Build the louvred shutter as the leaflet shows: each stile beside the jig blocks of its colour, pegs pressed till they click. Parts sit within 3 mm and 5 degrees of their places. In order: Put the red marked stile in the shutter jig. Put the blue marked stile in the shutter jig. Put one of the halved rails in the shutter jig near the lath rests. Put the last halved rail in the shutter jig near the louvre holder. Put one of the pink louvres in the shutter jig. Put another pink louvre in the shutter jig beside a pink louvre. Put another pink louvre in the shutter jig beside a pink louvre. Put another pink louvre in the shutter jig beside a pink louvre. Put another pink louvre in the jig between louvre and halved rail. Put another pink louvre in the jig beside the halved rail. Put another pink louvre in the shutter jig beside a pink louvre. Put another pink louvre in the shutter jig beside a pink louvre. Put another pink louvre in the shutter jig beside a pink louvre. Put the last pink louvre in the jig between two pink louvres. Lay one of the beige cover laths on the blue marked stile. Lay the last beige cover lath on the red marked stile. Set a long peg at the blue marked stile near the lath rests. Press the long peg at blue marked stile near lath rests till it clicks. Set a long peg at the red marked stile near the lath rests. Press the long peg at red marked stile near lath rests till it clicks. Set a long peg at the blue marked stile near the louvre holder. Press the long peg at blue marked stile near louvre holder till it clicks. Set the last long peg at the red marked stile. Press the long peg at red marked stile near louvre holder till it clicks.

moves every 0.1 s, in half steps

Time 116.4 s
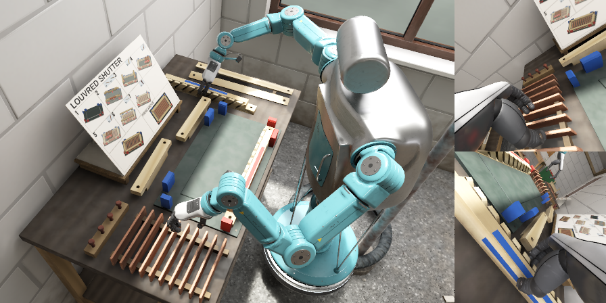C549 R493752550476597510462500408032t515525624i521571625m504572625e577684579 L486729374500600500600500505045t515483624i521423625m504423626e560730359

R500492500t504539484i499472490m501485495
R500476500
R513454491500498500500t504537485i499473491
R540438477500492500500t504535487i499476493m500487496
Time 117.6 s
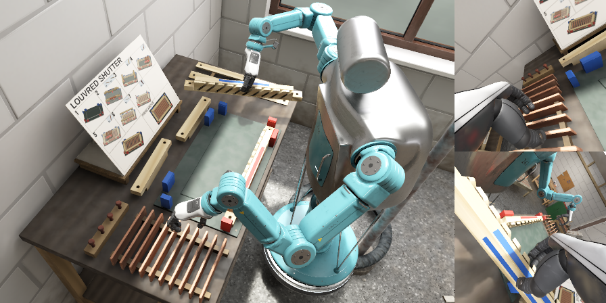C549 R533724524474597501498501400032t516524624i521571625m504571625e604681584 L486729374500600500600500505045t515483624i521423625m504423626e560730359

R520474388499440497500
R480490382498434499500i500483495e356474476
R447502387498434499500e333468454
R429510393500438500500t501525492
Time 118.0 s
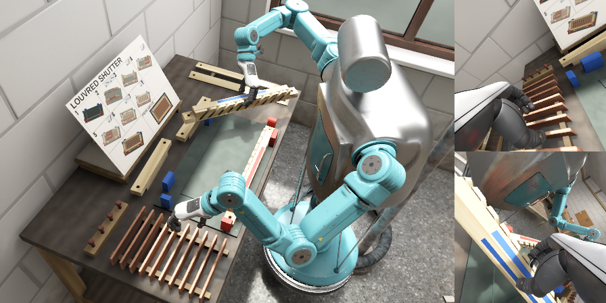C549 R528723500477597489543500410032t515523624i522570625m504571625e578677579 L486729374500600500600500505045t515483624i521423625m504423626e561729360

R416518401500442500500t502526492i499483495
R409520406498444499500t502527492
R404522413498446499500t502528491i499482495m501490497e373504380
R400524417499448502500
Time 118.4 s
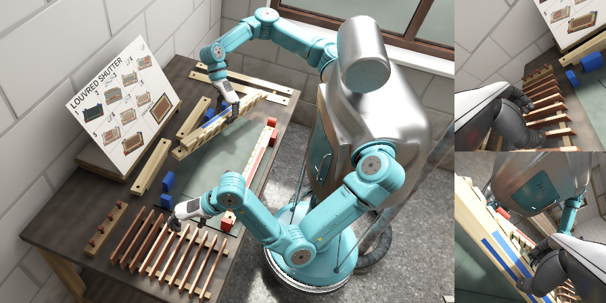C549 R509727481484597481575499434032t515523624i522570625m504571625e547676558 L486729374500600500600500505045t515483624i521423625m504423626e561730359

R402524423501452503500
R413524432501458503500
R425520444499466502500
R445514461499476502500
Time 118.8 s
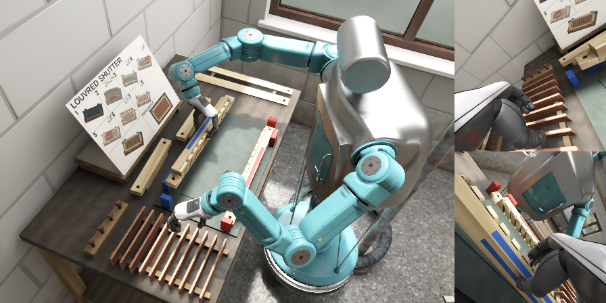C549 R492732468490597476591499458032t515523624i522570625m505571625e531681528 L486729373500600500600500505045t515483624i521423625m504423626e561730359

R465508475501484503500
R483502490
hold
hold
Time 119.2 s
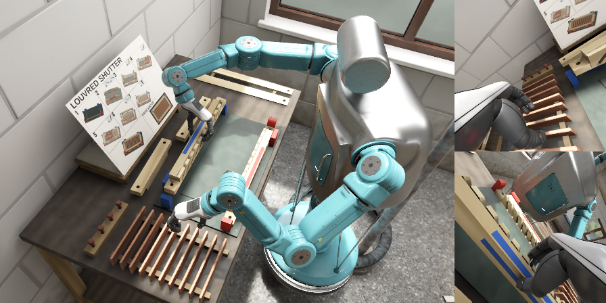C549 R489733465491597476593500462032t515523624i522570625m505571625e529682517 L486729374500600500600500505045t515483624i521423625m504423626e561730359

hold
R502508501499502502500
R502520501497504501500t503527492
R501530503e502512510
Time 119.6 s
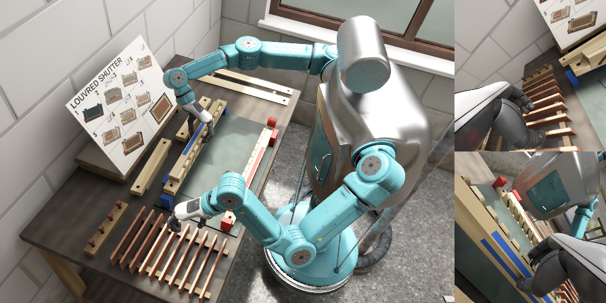C549 R489735465490596476592500461032t515523624i522570625m505571625e529683518 L486729373500600500600500505045t515483624i521423625m504423626e561730359

R499536502498502499500e502514501
R499546502e500522496
R499552502e502526492
R498544504e502522492
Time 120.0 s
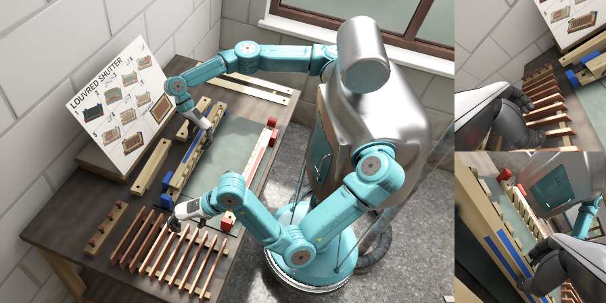C549 R489745465490596475592499460032t515523624i522570625m505571626e529687517 L486729373500600500600500505045t515483624i521423625m504423626e560730359

R497536505e502518492
R496524505t504526492i499483496m500491497e502512492
R496512503
hold
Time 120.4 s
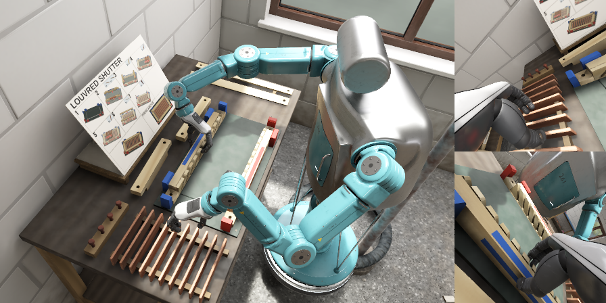C549 R488749466490596475592499461032t515524624i522571626m505571626e530690516 L486729374500600500600500505045t515483624i521423625m504423626e560730359

hold
Rt503524493i499483495
hold
Rt503523493i499484495
R497500501t502512497i499492498m500495498
Rt500501500i500500501m500500501
Rt500499500i500501500m500501500
Rt500498500i500501500m500501500
Rt500498500i500501500m500502500
Rt500497500i500502500m500502500
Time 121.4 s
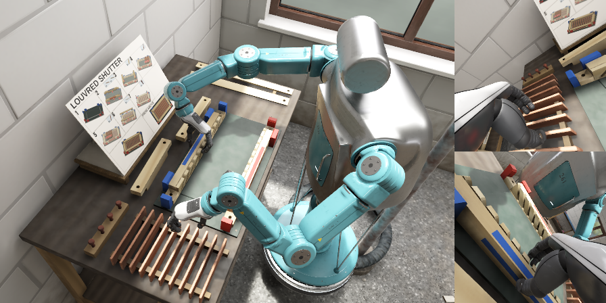C549 R488749466490596475592499460037t515522624i522574626m505574626e530690515 L486729374500600500600500505045t515483624i521423625m504423626e560730359

Rt500493500i500507499m500507499
Rt500494500i499507499
Ri499504499m500503499
Ri499500500m499499500
hold
R500498500
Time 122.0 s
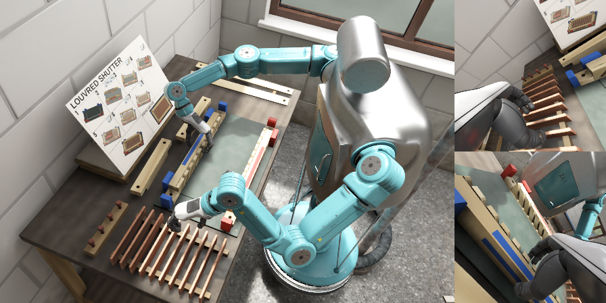C549 R488749466490596475592499460049t515515624i521579625m504579625e530690515 L486729374500600500600500505045t515483624i521423625m504423626e560730359

Ri500499500
hold
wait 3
R496500503
R494500504
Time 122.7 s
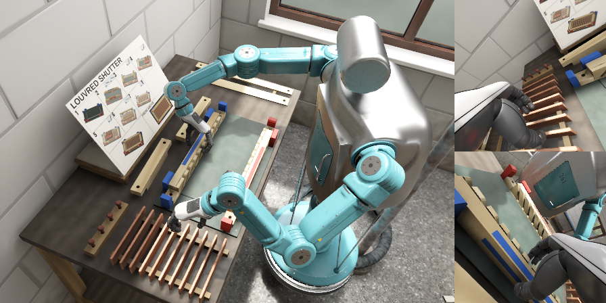C549 R488749466490596475592499460049t515515624i521578625m504578625e529690515 L486729374500600500600500505045t515483624i521423625m504423626e560730359

R493500501
R496494500
R503484499
R504460500t500503500i500498500
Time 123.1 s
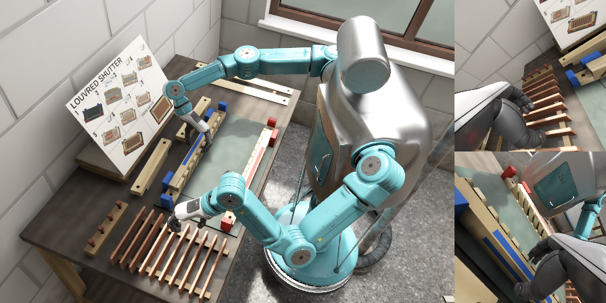C549 R487748466490596475592499460049t515515624i521579625m504579625e529689515 L486729373500600500600500505045t515483624i521423625m504423626e560730359

R503434499t501508499i500495499m500497499
R501428498t501514498i500491499m500495499
R501444498t500499500i501500500m500499500
R502468501i500503501
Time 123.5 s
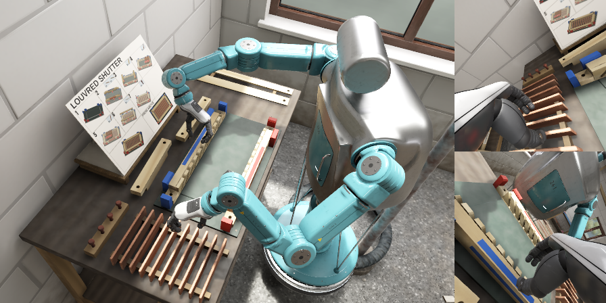C549 R487735466490596475592500460034t516524623i521572625m504575625e529683517 L486729373500600500600500505045t515483624i521423625m504423626e560730359

R502486501
R500496500
hold
hold
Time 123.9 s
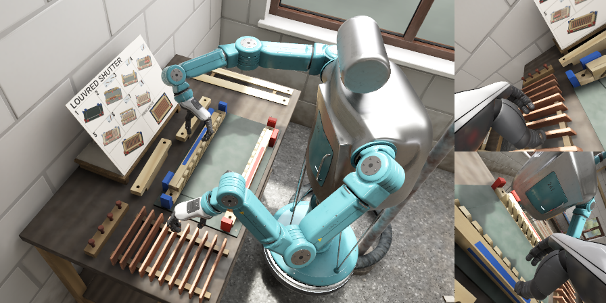C549 R488733466490596475592499460045t515517624i521577626m504577625e529682517 L486729374500600500600500505045t515483624i521423625m504423626e560730359

hold
Le506484468
Le511466439
Le513454426
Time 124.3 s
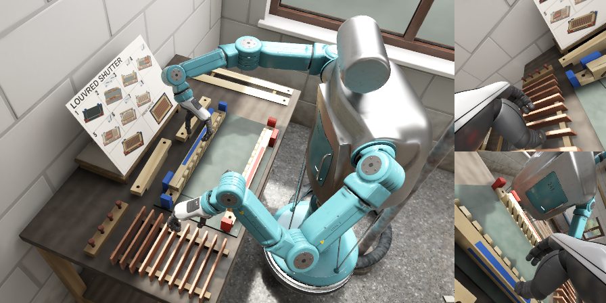C549 R487733466490596475592499460045t515517624i521577626m504577625e529682517 L486729374500600500600500505045t515483624i521423625m504423626e562727353

L500500500e511450430
Le511446434
Le510442441
Le511438448
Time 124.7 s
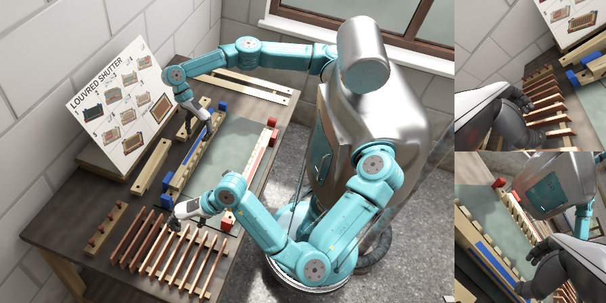C549 R487733466490596475592499460045t515517624i521577626m504577625e529683517 L486729374500600499600500505045t515483624i521423625m504423626e564716340

Le511438454
Le508438460
Re499494502 Le507438466
L500500500e507438472
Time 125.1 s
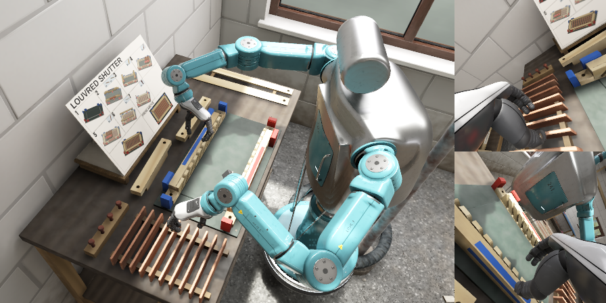C549 R487733466490596475592499460045t515517624i521577626m504577625e529682518 L486729374500600500600500505045t515483624i521423625m504423626e565703332

Le506440478
Le504442482
Le502442486
Le502444490
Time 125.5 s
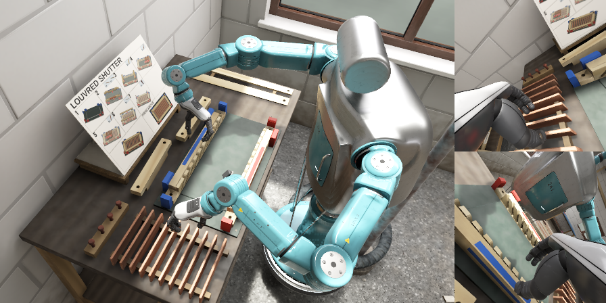C549 R488733466490596475592499460045t515517624i521577626m504577625e529682517 L486729374500600500600500505045t515483624i521423625m504423626e566691328

Le503446493
Le503446495
Le501446498
Le498444504
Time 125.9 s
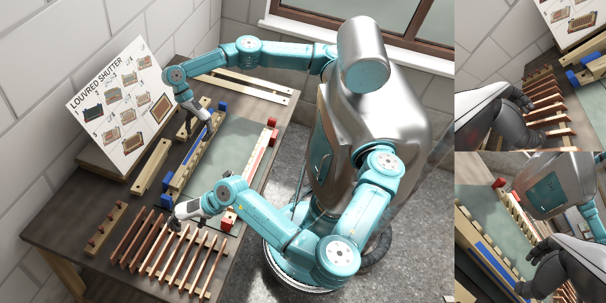C549 R488733466490596475592499460045t515517624i521577626m504577625e529682517 L486729374500600500600500505045t515483624i521423625m504423626e566679327

Le500446504
Le498446508
Le497444512
Re498500499 L500500500e498442514
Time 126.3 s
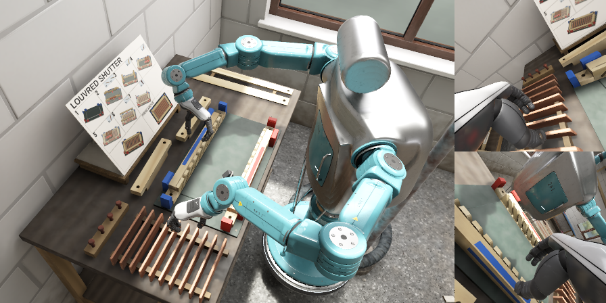C549 R488733466490596475592499460045t515517624i521577626m504577625e529681517 L486729374500600500600500505045t515483624i521423625m504423626e566668328

Le498456514
hold
hold
hold
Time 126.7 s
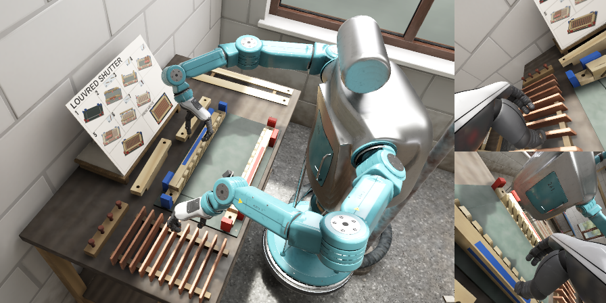C549 R488733466490596475592499460045t515517624i521577626m504577625e529681517 L486729374500600500600500505045t515483624i521423625m504423626e566662330

B500500498
B500500488
B500500472
B500500457
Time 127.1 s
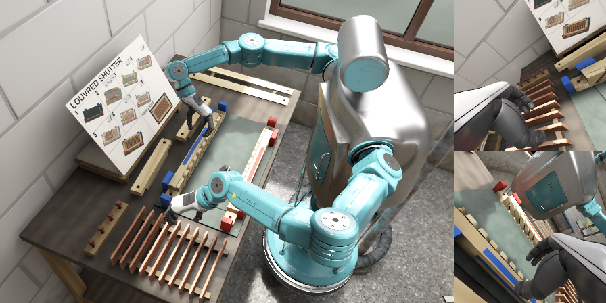C549 R489733474488596476589499455045t515517624i521577626m504577625e532681521 L482729382500600500600500499045t515483624i521423625m504423626e561662333

B500500445
B500500436
B500500431
B500500430
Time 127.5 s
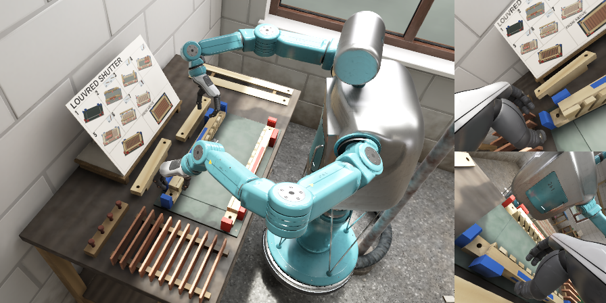C549 R496733501484596478579499439045t515517624i521577626m504577625e547681538 L471729412500600500598500480045t515483624i521423625m504423626e541662348

B500499434
B500499442
B500500453
B500500467
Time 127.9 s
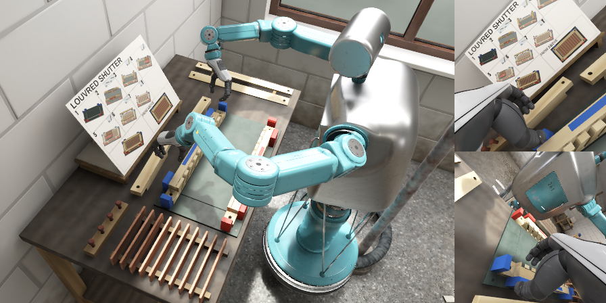C549 R506733523480596481568499427045t515517624i521577626m504577625e564681552 L467729439500600500593500464045t515483624i521423625m504423626e524662365

B501500483
hold
hold
hold
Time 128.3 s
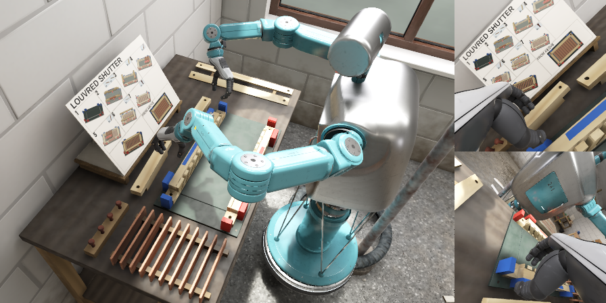C549 R507733525480596481567499425045t515517624i521577626m504577625e567681554 L467729441500600500593500463045t515483624i521423625m504423626e521662369

hold
hold
hold
R500500500500502500500
R499500497500508500500
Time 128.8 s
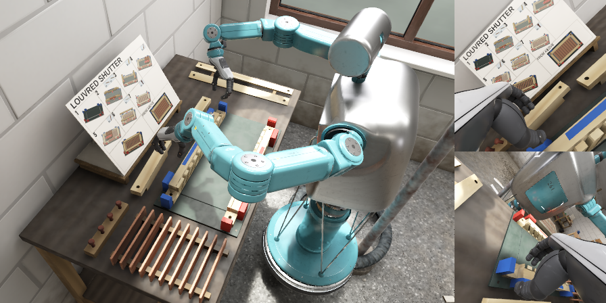C549 R507733525480596482566499425045t515517624i521577626m504577625e567681554 L467729441500600500593500463045t515483624i521423625m504423626e521662368

R495502496503518499500
R489502490505534498500
R484504486505548498500
R481504484505560498500
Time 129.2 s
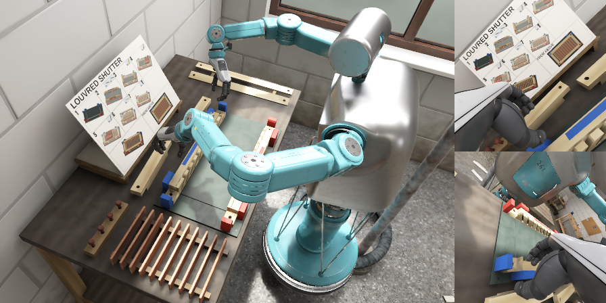C549 R505734523478597489548501412045t515517624i521577626m504577625e570681558 L467729441500600500593500463045t515483624i521423625m504423626e521662368

R480504482506564496500e522482528
R478504481507566494500
R478504481505568494500
R477504483504568495500
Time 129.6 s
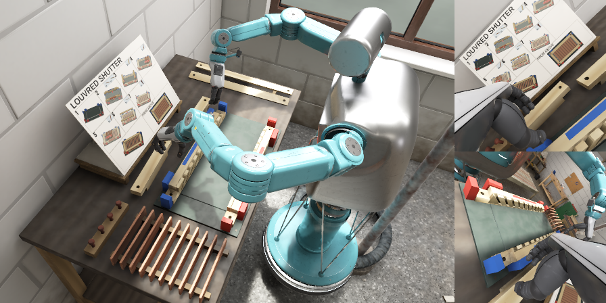C549 R501735520480598504503505400045t515517624i521577626m504577625e573678562 L467729441500600500593500463045t515483624i521423625m504423626e521662368

R476504484504566495500e504468502
R477504483503566493500e497464492
R477504483502566492500e491460482
R477506483502568492500e488458474
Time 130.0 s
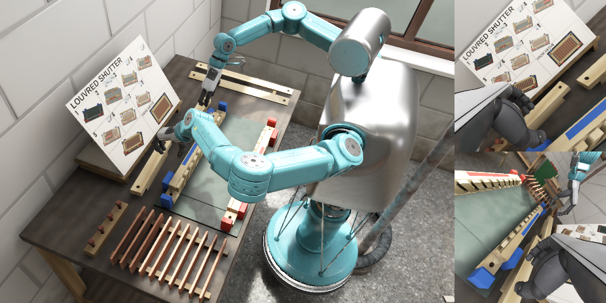C549 R496736517492598515452510413045t515517624i521577626m504577625e573671561 L467729441500600500593500463045t515483624i521423625m504423626e521662368

R477504483500568491500e482454463
R476504484499566493500e479454455
R474504485499566493500e480464453
R476506486497568492500e479486459
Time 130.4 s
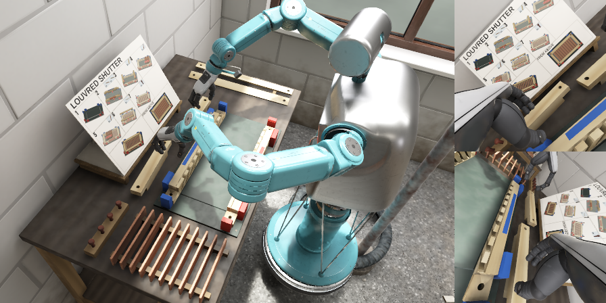C549 R492737514504599516422513439045t515517624i521577626m504577625e569662552 L467729441500600500593500463045t515483624i521423625m504423626e521662368

R476506486496568494500e479504466
R476504486494568493500e482516472
R476504484494566493500e479526470
R477506487494568495500e479522466
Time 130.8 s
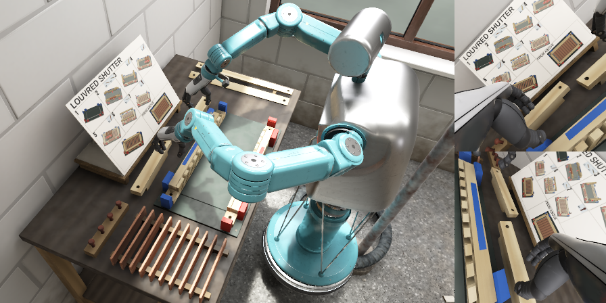C549 R487738510516598507402517488045t515517624i521577626m504577625e564665546 L467729441500600500593500463045t515483624i521423625m504423626e521662368

R477506487494568495500e480514457
R479504488495564497500
R481504489495556497500
R486504493496542498500
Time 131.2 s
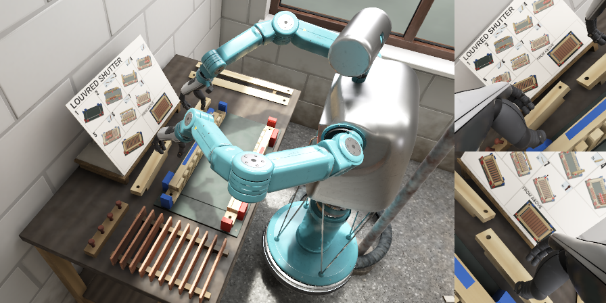C549 R483739508519598495406520529045t515517624i521577626m504577625e560668537 L467729441500600500593500463045t515483624i521423625m504423626e521662368

R492504494496528498500
R497502496
R500500500500504500500
hold
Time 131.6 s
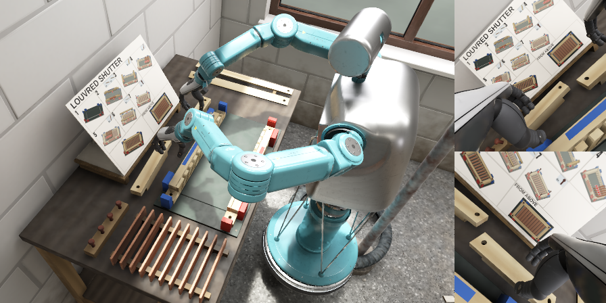C549 R482740507519598492410521537045t515517624i521577626m504577625e559669534 L467729442500600500593500463045t515483624i521423625m504423626e521662368

hold
hold
R500518500e499520506
R498536499e497538505
R498552499
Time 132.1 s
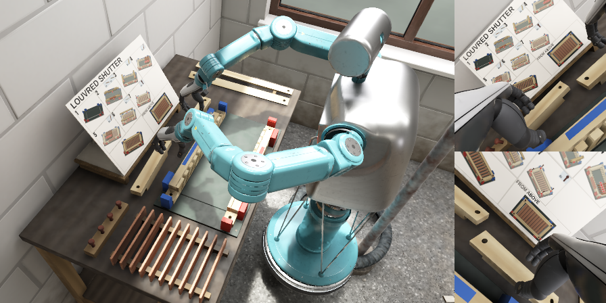C549 R483742507519598492409521537045t515517624i521577626m504577625e559673534 L467729441500600500593500463045t515483624i521423625m504423626e521662368

R498554499t500503500i500496500m500498500
R501548498t500505500i500494500m500492500e501540503
R501534498499500502500t500505500m500490500
Rt500504500i500499500m500495500
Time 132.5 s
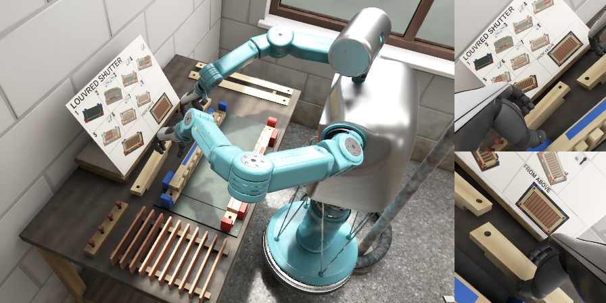C549 R482752507519598492409521537038t515519624i521572626m504572625e558680534 L467729441500600500593500463045t515483624i521423625m504423626e521662368

R502506501t500508499i500495499m500500499
Rt502524494i500485496m501495498
Rt504538487i499475492m501489496
Rt504540484i499473491m501487496
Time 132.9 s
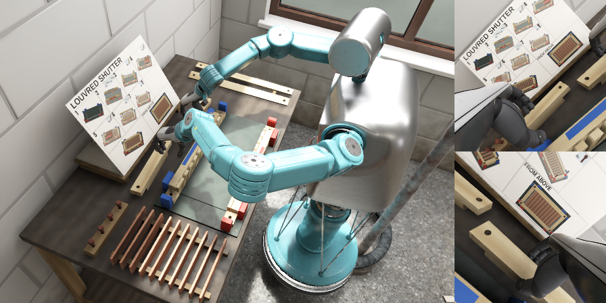C549 R482753507519598492409520537034t516522624i521571625m504572625e558680535 L467729441500600500593500463045t515483624i521423625m504423626e521662368

R500494500t504540483i499472490m500486495
R500478500t504540484
R500452500500498500500m500485495
R504426500500496500500t504538485m501486496
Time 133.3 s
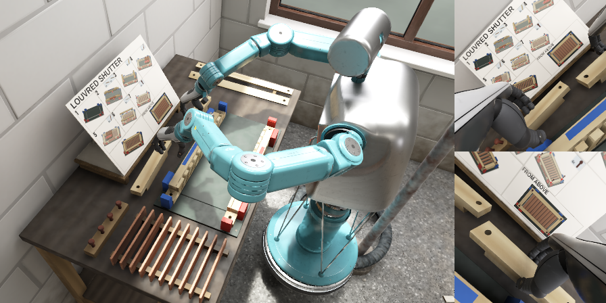C549 R482749507519598492409520536033t515523624i521571625m504571625e559678536 L467729442500600500593500463045t515483624i521423625m504423626e521662368

R516412499500486500500t504536486i499474491m501487496
R534412498500468500500t503534488i499476492m500488496e522440546
R552430498500454500500t503532489i499477493
R564458495501442498500t503530490i499478494
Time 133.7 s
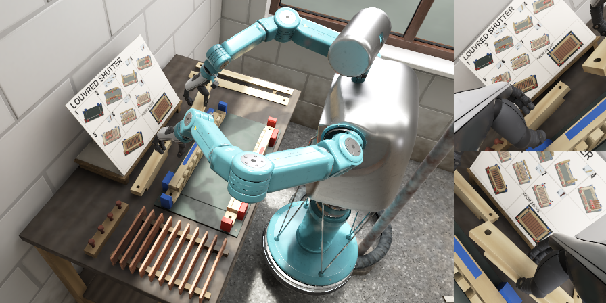C549 R489732507519598496404520518034t515523624i522571625m504572625e563667545 L467729441500600500593500463045t515483624i521423625m504423626e521662368

R571482494499436497500i499479494m500489497
R573492495499434497500t503529491
R573496495498434499500t502528491i499480494m501490497e539500558
R574496493500434500500t502527492e538500551
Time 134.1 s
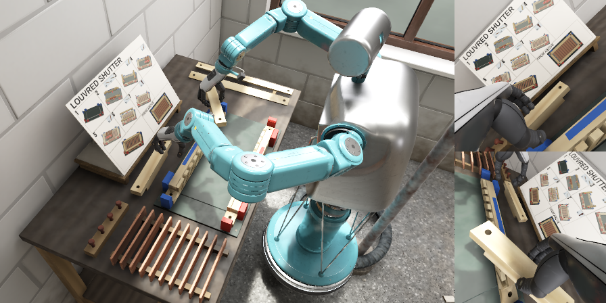C549 R504730506519598506406520474034t515523624i522571626m504572625e571666558 L467729442500600500593500463045t515483624i521423625m504423626e521662368

R576496494501434498500t502526492i499481494e534508545
R575496496501434498500e532508540
R575496496499434497500
R575496496499434497500t503529491i499479494m500489496
